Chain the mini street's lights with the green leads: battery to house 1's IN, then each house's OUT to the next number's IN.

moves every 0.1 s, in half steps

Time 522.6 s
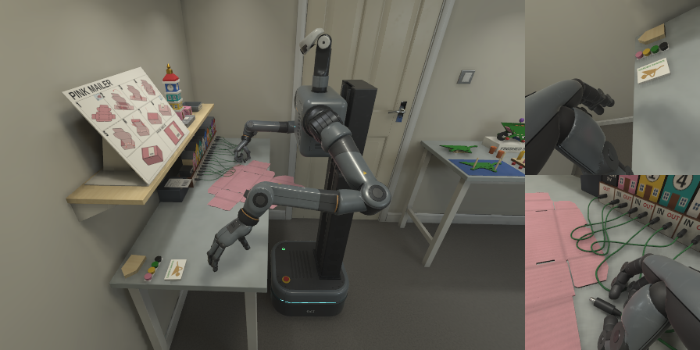C531 R473689605526588460410507458011t518527607i526565609m506544575r487540567e569638625 L475659393499600499589501545096t517513622i529394623m506393625r482393621e587621413

Ri500501500
hold
Rt498500501
hold
R499506502t499502501i500498500
R499504502t499504501i500495501
Ri500495500
Ri500495500
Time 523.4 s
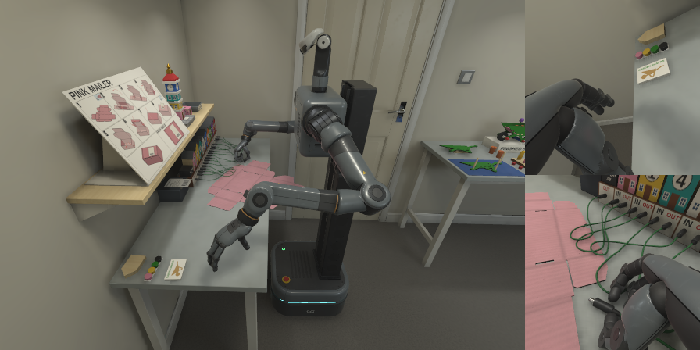C531 R472689605526588460410507458006t518530607i525562609m506544575r487540567e569638626 L475659393500600499589501545096t517513622i529394623m506393625r482393621e587621413

Ri500495500
Rt499502500i500495500
Rt499502500i500495500
Rt499503501i500495500
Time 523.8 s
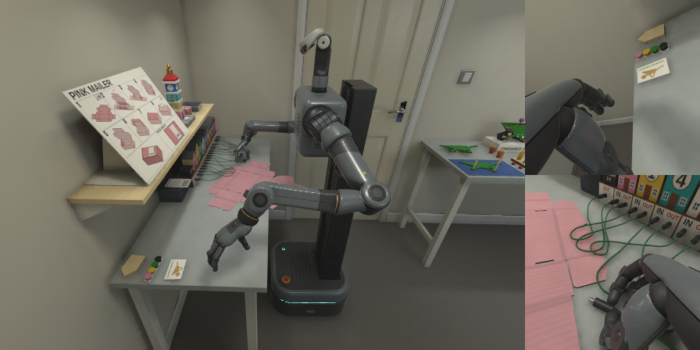C531 R472689605526588460410507458002t518532607i525557609m506544575r487540567e569638626 L475659393500600499589501545096t517513622i529394623m506393625r482393621e587621413

Rt499499500i500498499
Rt500503499i500496497m500500498r500500498
Rt500504499i500495497m500500497r500500497
R500502500m500500497
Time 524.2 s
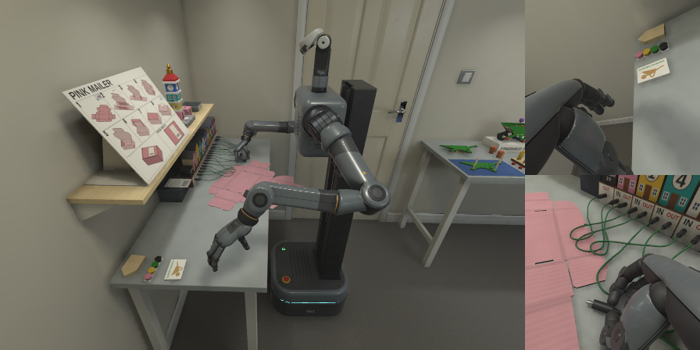C531 R472689605526588460410507458001t518532607i525555609m506544572r487540564e569638626 L475659393500600499589501545096t517513622i529394623m506393625r482393621e587621413

R500498500m500500497r500500497
R500490500m500500497r500500497
R501482502t500503499m500500497r500500497
R501480502t500502500i500497499m500500497r500501498
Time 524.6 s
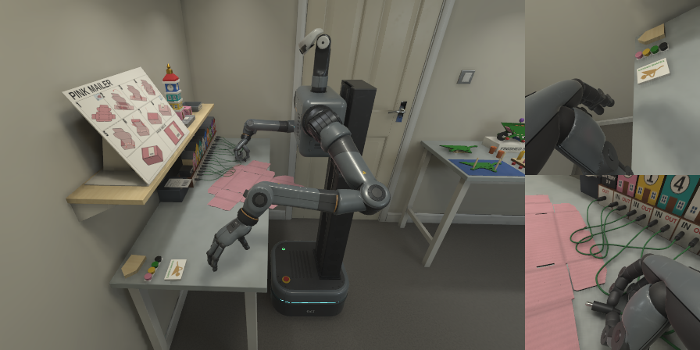C531 R472686605526588460410507458000t517532607i525554609m506544569r487540561e569637626 L475659393500600499589501545096t517513622i529394623m506393625r482393621e587621413

R502484499
R500490500
R500496500t501503499m500500501
hold
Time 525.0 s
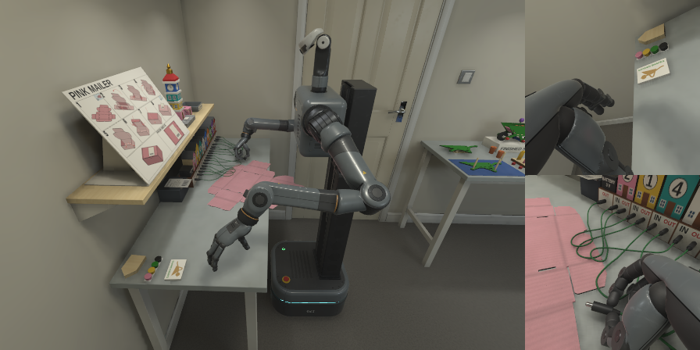C531 R472684605526588460410507458001t517532608i525554609m506544568r487541560e569637626 L475659393500600499589501545096t517513622i529394623m506393625r482393621e587621413

hold
R500492500t501504498i500497498r500500501
R499482502500502500500t501505498i500496498m500500499r500500499
R496474509500508500500i500495497m500500497r500501498
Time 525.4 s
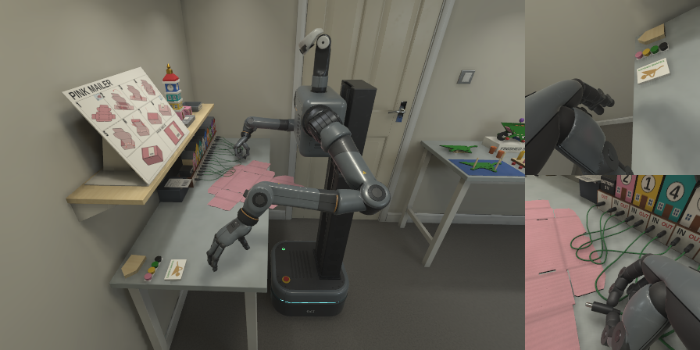C531 R472682605526588459409507459000t517532607i525554609m506544568r487541560e569636627 L475659393500600499589501545096t517513622i529394623m506393625r482393621e587621413

R494472516500516500500t501506498
R491476526501524502500m500500497r500501498
R487484535501532502500m500501498r500501498
R488490539501536502500
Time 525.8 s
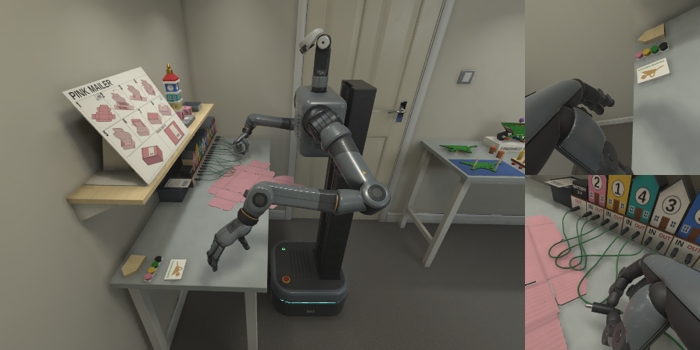C531 R470677611517588455403507477000t516533607i525554609m506545564r486543557e573636626 L475659393500600499589501545096t517513622i529394623m506393625r482393621e587621413

R487492539502536501500
R486492537502536501500
R486494537502538501500
R486494537502538501500
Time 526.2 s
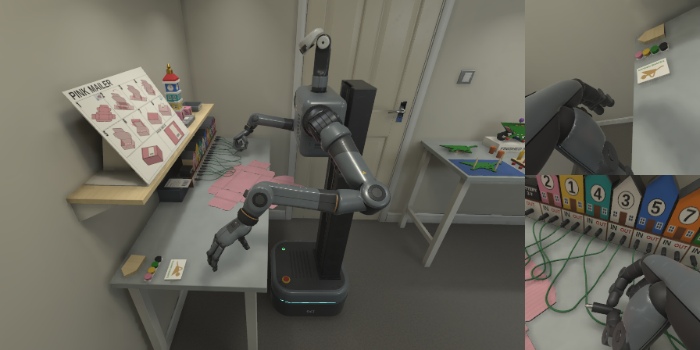C531 R466676619503589454400506505000t516533607i525554609m506545564r486543557e576637624 L475659393500600499589501545096t517513622i529394623m506393625r482393621e587621413

R486492537502538499500
R486492537502538499500
R486492537502536501500
R488492537502536501500
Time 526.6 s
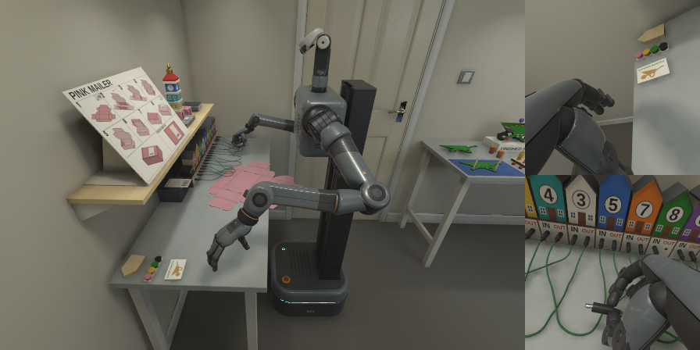C531 R463674628490589456405506532000t516533607i525554609m506545564r486543557e578639621 L475659393500600499589501545096t517513622i529394623m506393625r482393621e587621413

R486492537502536501500
R483494536502538501500i500494497m500500499
R483496534502538499500
R480500533502538499500t502507497i499493496
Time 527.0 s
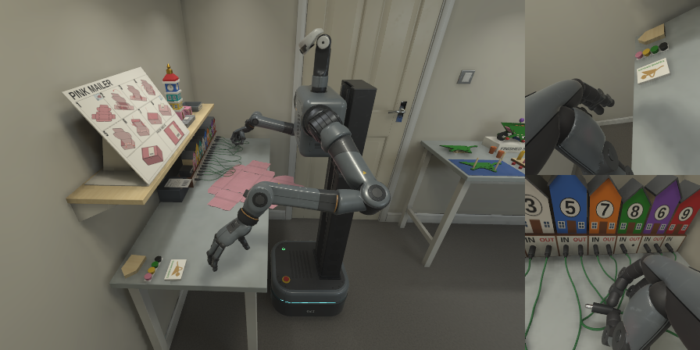C531 R459673636478589461418505557000t516533607i525554609m506545563r486543557e576643616 L475659393500600499589501545096t517513622i529394623m506393625r482393621e587621413

R477502530502536501500t502506498i499494497
R475506528504536499500
R475506528504538499500t502507498i499493496
R473506529502538499500t502508497i499492495
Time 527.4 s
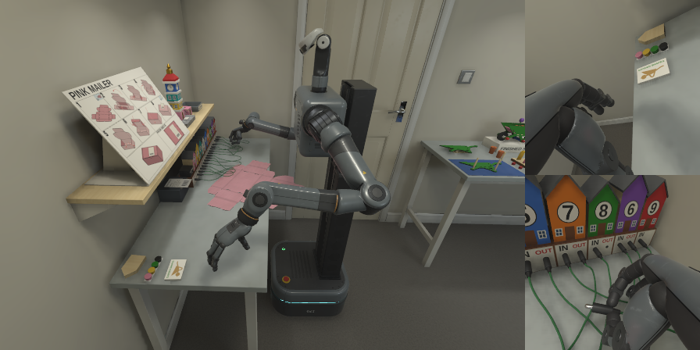C531 R454674643469590469437504577000t516533608i525554609m506545563r486543557e570647611 L475659393500600499589501545096t517513622i529394623m506393625r482393621e587621413

R473506529502536499500t502509496i499491494
R473506529504536499500t503510495i499490493
R475508528504538499500t503509496i499491494
R473506529504538499500t503508497i499492495r500500499
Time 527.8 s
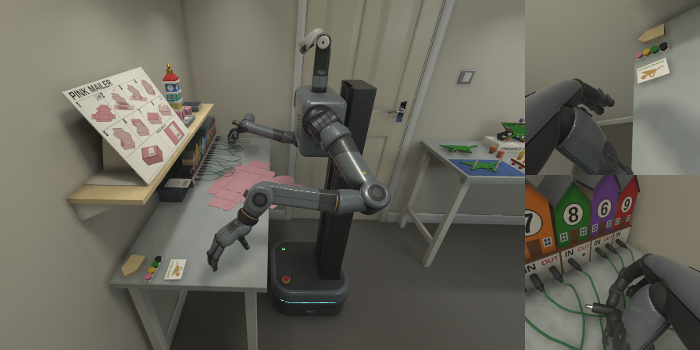C531 R448675650462590480461504592000t516533607i525554609m506545563r486543557e560651606 L475659393500600499589501545096t517513622i529394623m506393625r482393621e587621413

R472506527502538499500t503509496i499491494
R472506527502536499500t503510496i499490494
R473506529502536499500t503509496i499491494
R473506529504538499500t503508497i500492495
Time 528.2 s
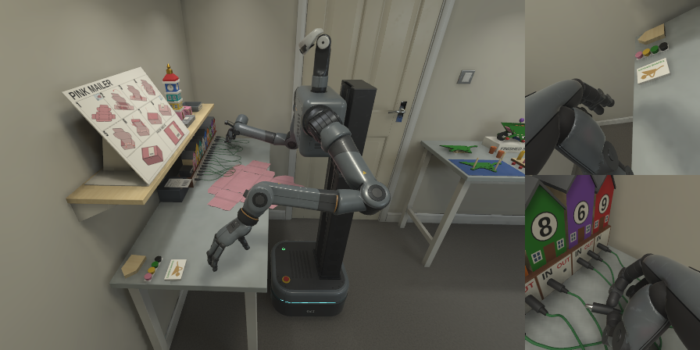C531 R442676656459591492487503599000t516533608i525554609m506545563r486543556e548652602 L475659393500600499589501545096t517513622i529394623m506393625r482393621e587621413

R472506527503538497500t503506497i500493495
R471506523501532498500t503508497i500492495
R471508521502528499500t502507497i499493495
R472514517502520499500t502505498i500495497
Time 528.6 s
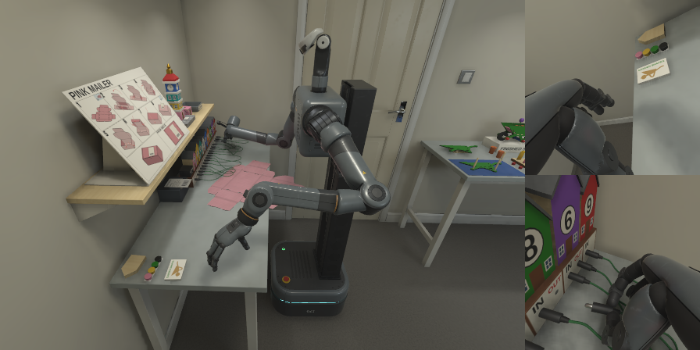C531 R435678662459591502510502599000t517533608i525554609m506545563r486543556e536650601 L475659393500600499589501545096t517513622i529394623m506393625r482393621e587621413

R472518510502510499500
R478516504500504500500
R485510500
hold
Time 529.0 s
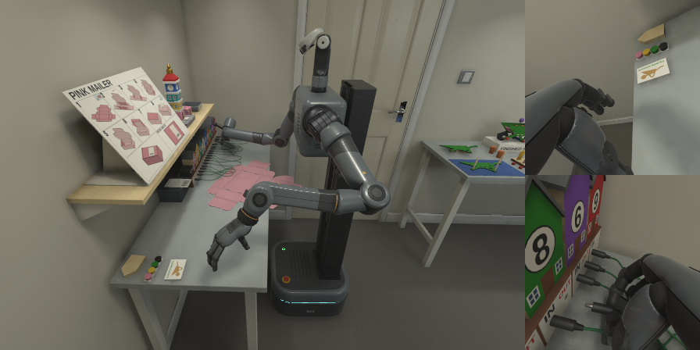C531 R431681663459591503513502599000t517533608i525554609m506545563r486543556e530648601 L475659393500600499589501545096t517513622i529394623m506393625r482393621e587621413

R498502501
hold
hold
hold
R496500499500502500500
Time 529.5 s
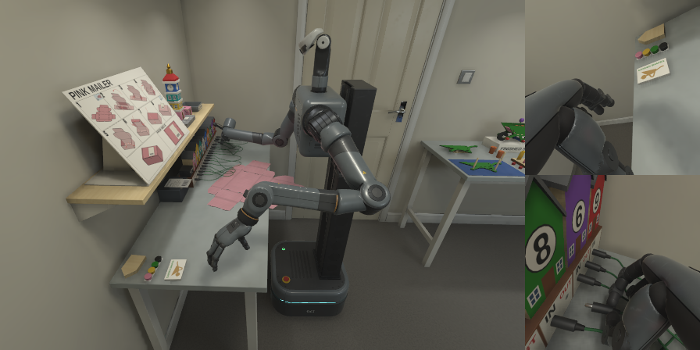C531 R431681663459591503513502599000t517533608i525554609m506545563r486543556e530647601 L475659393500600499589501545096t517513622i529394623m506393625r482393621e587621413

R488500501498504501500
R480500502496508501500
R476500503494510502500
R480500502
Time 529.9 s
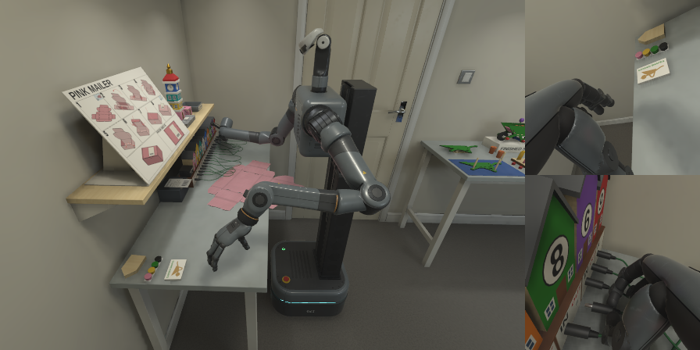C531 R426681663459591503519506598000t517533608i525554609m506545563r486543556e525645601 L475659393500600499589501545096t517513622i529394623m506393625r482393621e587621413

R484500501498504499500
R487500500
R487500500500500500500
R492500500
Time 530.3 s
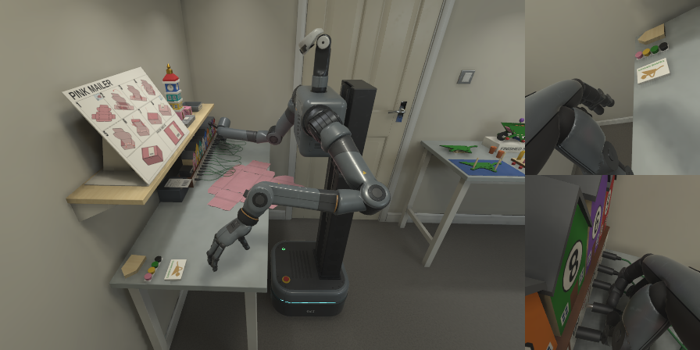C531 R424682664459591503520506598000t517533608i525554609m506545563r486543556e521643601 L475659393500600499589501545096t517513622i529394623m506393625r482393621e587621413

R494498500
R494500500t502507497i500493496
Rt502508497i499492496
Rt502509497i499491495
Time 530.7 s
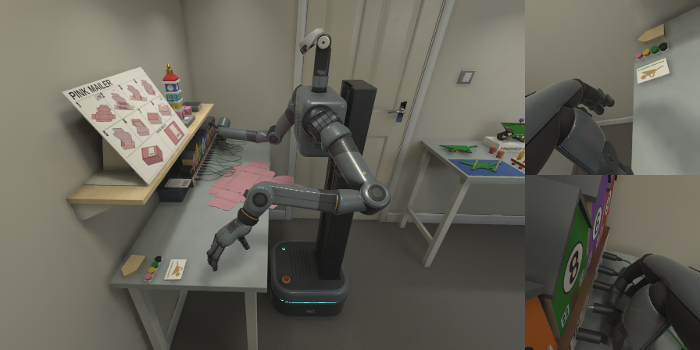C531 R424681664459591503520506598000t516533607i525554609m506545563r486543556e521643601 L475659393500600499589501545096t517513622i529394623m506393625r482393621e587621413

Rt503510496i499490494
Rt503511495i499489493
R499500498
R504500499t504511495
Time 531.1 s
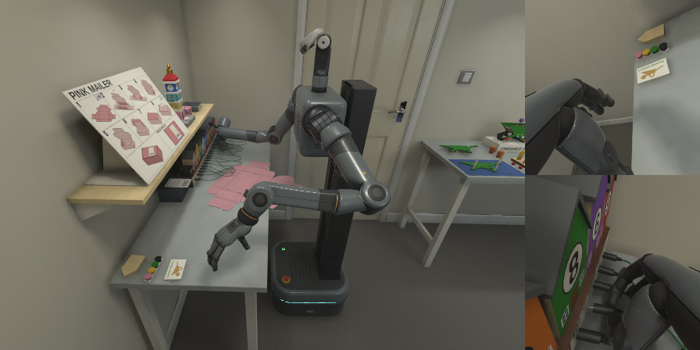C531 R424681664459591503520506598000t515534607i525554609m506545563r486543556e521643601 L475659393500600499589501545096t517513622i529394623m506393625r482393621e587621413

R510500497
R515500500t503508497i499492495
R515500500t503505498i500494497
R513500500 L498498501
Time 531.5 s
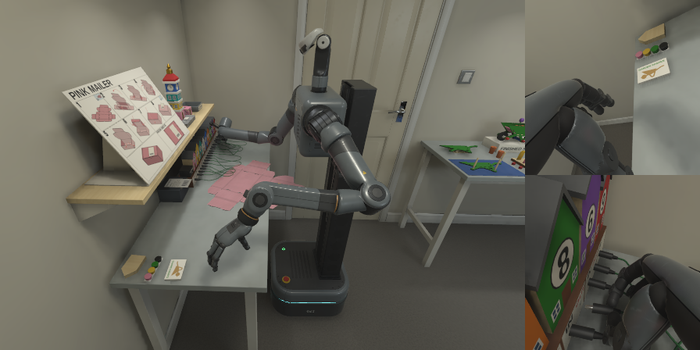C531 R426681663459591503519506598000t516533608i525554610m506545563r486543556e523645601 L475659393500600499589501546096t517513622i529394623m506393625r482393621e587621413

hold
R502500501
hold
hold
R498502501498504501500
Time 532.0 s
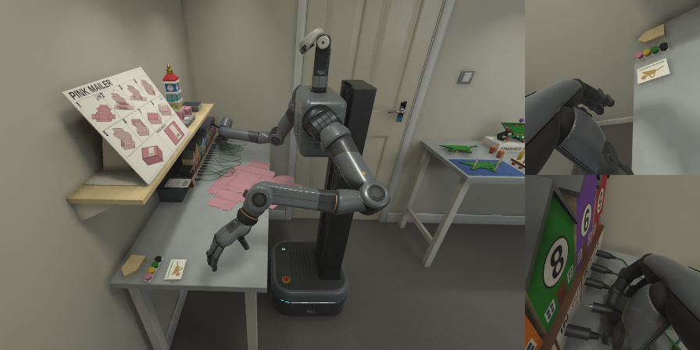C531 R427681664459591503520506598000t516533608i525554610m506545563r486543556e524645601 L475659393500600499589501545096t517513622i529394623m506393625r482393621e587621413

R494506502496506499500 L502500499
R490506501496506499500
R488504501
R488502501498502501500
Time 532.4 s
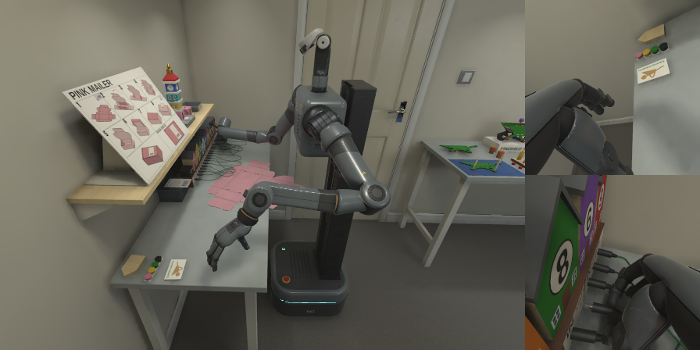C531 R425682664459591502523508597000t516533608i525554610m506545563r486543556e521643601 L475659393500600499589501545096t517513622i529394623m506393625r482393621e587621413

R488502501
R490502501t502507497i499493496
R492502500t502509497i499492495
Rt502510496i499491494
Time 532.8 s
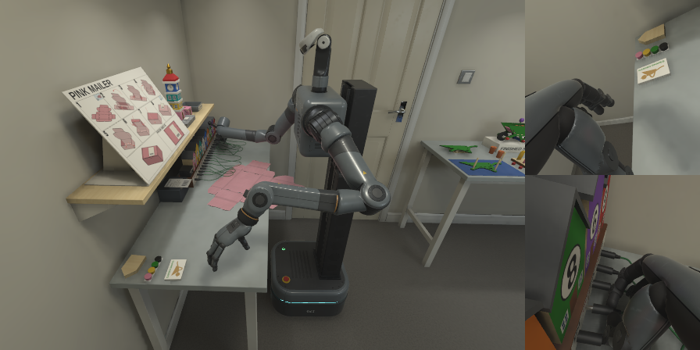C531 R424682664459591501524509597000t515533608i524553610m506545563r486543556e519642601 L475659393500600499589501545096t517513622i529394623m506393625r482393621e587621413

Rt503511496i499490494
Rt503512495i499489493
Rt504512495
R496504499t504514493i499487491r500500501
R493502496501500502500t505518491i499483488
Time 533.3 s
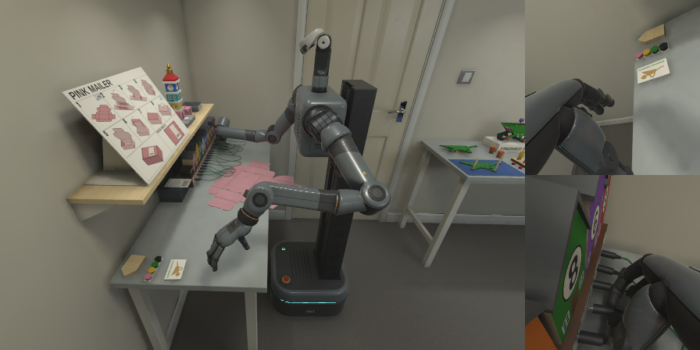C531 R424682664459591502524509597000t515534608i524553610m506545563r486543556e519642601 L475659393499600499589501545096t517513622i529394623m506393625r482393621e587621413

R489500491501500504500t505519490i499482487
R486498489502500506500
R484498488502500506500
R482498489
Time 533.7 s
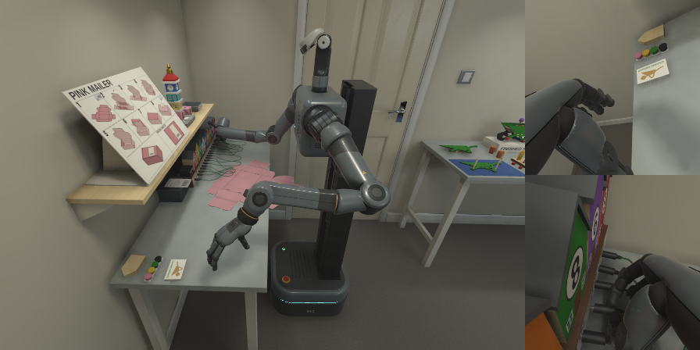C531 R423682664456590503525509596000t513535607i525554610m506545563r486543557e519643600 L475659393499600499589501545096t517513622i529394623m506393625r482393621e587621413

R480498489 L499502498
R482500489
hold
R485500490501496502500 L498502499
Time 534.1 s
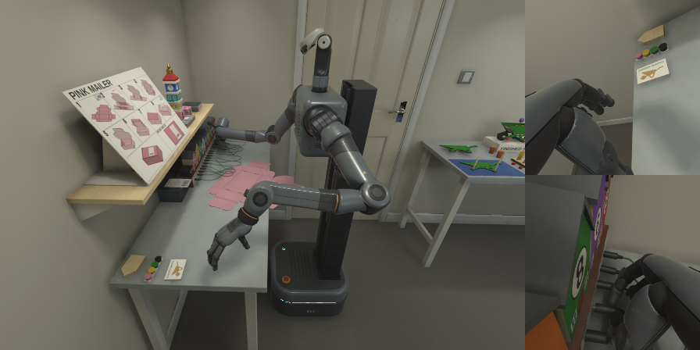C531 R422682663456590503525509596000t513536607i525554611m506545563r486543557e519642600 L475659393499600499589501545096t517513622i529394623m506393625r482393621e587621413

hold
Rt508517491i499480485
R487500491t508516492i499481486r500500499
R492500494t508514493i499483487
R499500498t506510495i499487491
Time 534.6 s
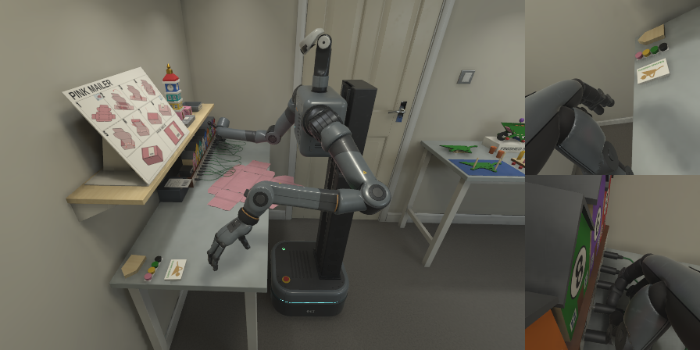C531 R422682663456590503524509597000t513536607i525554611m506545563r486543556e519643600 L475659393499600499589501545096t517513622i529394623m506393625r482393621e587621413

R500500500t502504499i500495498r500500501
R500500500t499500500i500501500r500500501 L498502499
Rt499499500 L498500501
R498500501t499498500i500502500 L496500501
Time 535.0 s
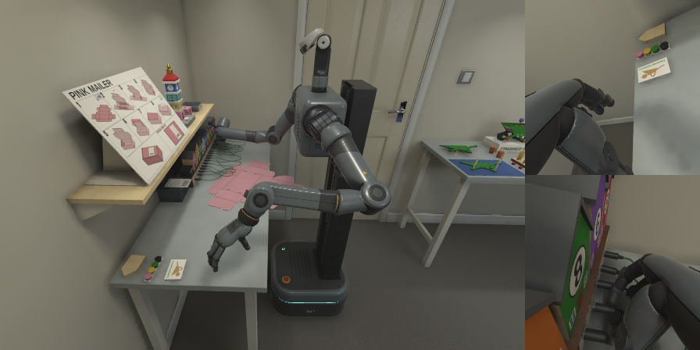C531 R422681663455589502523509597000t513535607i525556611m506545563r486543557e520643600 L476659392500600499589501546096t517513622i529394623m506393625r482393621e587621413

R500500500t500497499i500502499 L497500503
R501500502t500496499i500504499 L497500503
hold
R502502501500502500500i500504501
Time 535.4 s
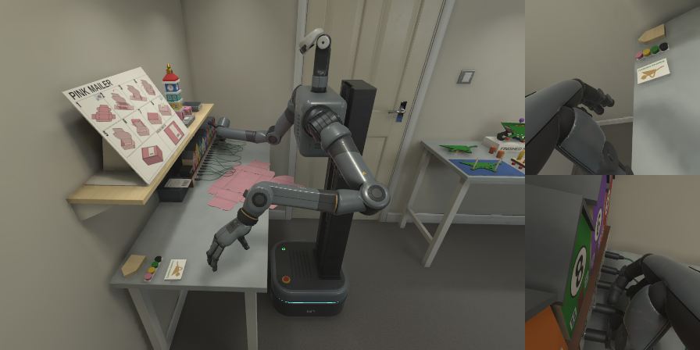C531 R422681663455589502523509597004t513531606i525558609m506545563r486543557e520643600 L475659393500600499589501546096t517513622i529394623m506393625r482393621e587621413

hold
R501502502498502501500t500501501 L500500500
R502504499490510503500t500502500
R503504497483520505500i500502501 L502500499
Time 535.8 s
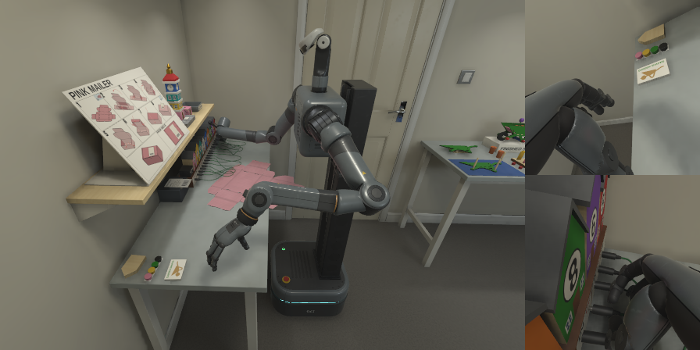C531 R423681663454589502527512596005t512531607i525560610m506545563r486543557e520643600 L475659393500600499589501545096t517513622i529394623m506393625r482393621e586621413

R505506496479524508500
R505506496481524508500t500501500 L502500499
R503504497487516506500i500502501
L500498500
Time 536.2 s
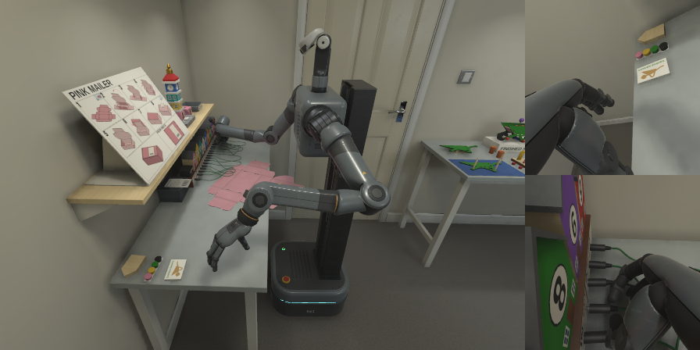C531 R424682662450586498540525588004t512532607i525561611m506545563r486543557e517642598 L475659393500600499589501545096t517513622i529394623m506393625r482393621e587621413

Rt501500500i500502500m500500502r500499501
R500500500t505502501i500496499m500499512r500497510
Rt504504501i499493498
Rt503504501
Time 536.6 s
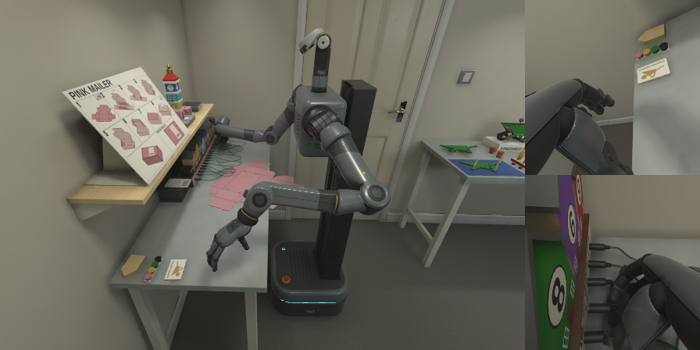C531 R424682662449586498540526588000t516534607i525558610m506543573r487540565e517642598 L475659393500600499589501545096t517513622i529394623m506393625r482393621e587621413

Rt501504500i499494499
Rt501500499i500498499
Rt502505497i500493496m500500498r500500498
Rt502510495i499490494m500500497r500500497
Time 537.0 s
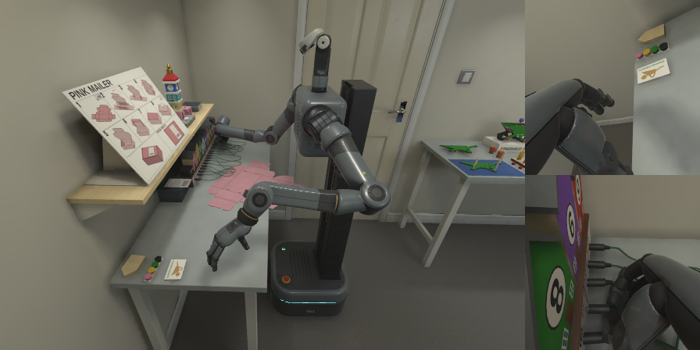C531 R424682663449586498540526588000t517535608i525555609m506544575r487540566e517642598 L475659393500600499589501545096t517513622i529394623m506393625r482393621e587621413

Rt502512495i499489494m500500497r500500497
Rm500500497r500500497
Rm500500497r500500497
Ri499489493m500500497r500500497
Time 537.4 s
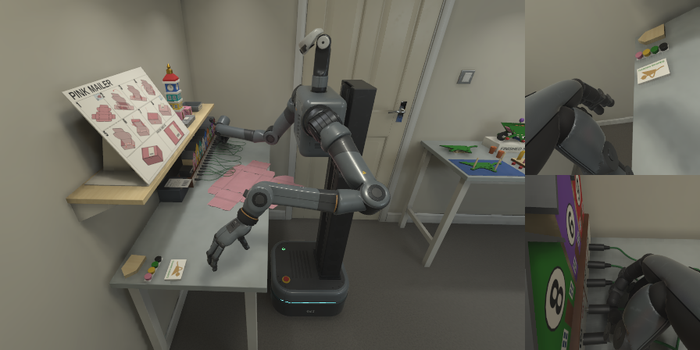C531 R424682663449586498541526588000t516537608i525554609m506544570r487540562e517642598 L475659393500600499589501545096t517513622i529394623m506393625r482393621e587621413

Rm500500497r500500497
hold
Rt504513493i499487492m500500497r500501497
R495498497t505517490i499483488m500500497
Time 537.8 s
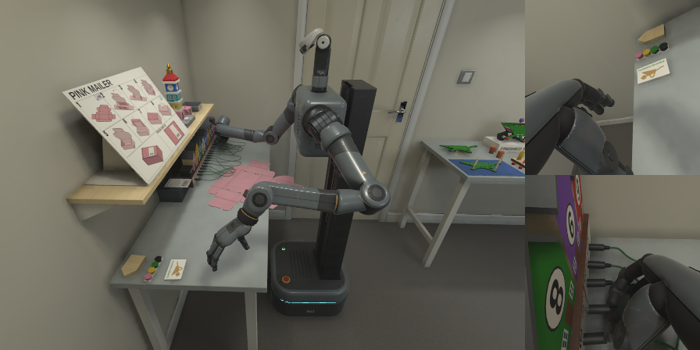C531 R424682663449586498541526588000t516537608i525554609m506544567r487540559e517642598 L475659393500600499589501545096t517513622i529394623m506393625r482393621e587621413

R490498495t505518490m500500497
R485496492501500502500m500501498r500501499
R480496489i499482488
R477496486
